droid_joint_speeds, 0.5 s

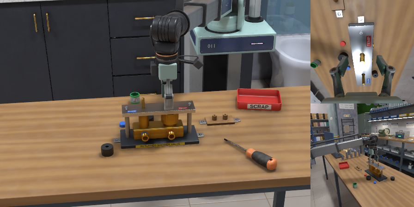R joints 23 100 200 200 0 -100 67, 831 -334 129, 0 0 -100, 100 0 0, 76. Torso joints 503. Base. Camera 2130 -461 798, -89 6 -46, 8 100 -2

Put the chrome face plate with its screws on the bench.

[0.00, -0.02, -0.002, -0.002, 0.00, 0.02, 0.00, 0.47, 0.000, 0.000, 0.000, 0.000]
